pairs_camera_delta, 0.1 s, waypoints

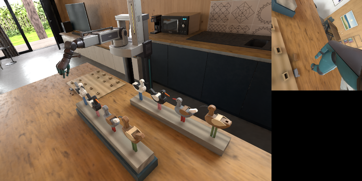R -542 -113 1144, -16 79 59, -29 53 -79, 6, tips 15 29 122, 15 65 123, 6 36 87, -8 31 78, -18 32 71. Base. Camera 1541, -11 -83 -54

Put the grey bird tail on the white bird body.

position x=-18 y=+31 z=+53 rotation rx=-3.5 ry=-5.1 rz=-12.1 grip=-1 thumb thumb_x=+0 thumb_y=+0 thumb_z=+0 index index_x=+0 index_y=+0 index_z=+0 middle middle_x=+0 middle_y=+0 middle_z=+0 ring ring_x=+0 ring_y=-1 ring_z=-1 little little_x=+1 little_y=+0 little_z=+1 | base forward=+0 left=+0 turn_left=+0.0
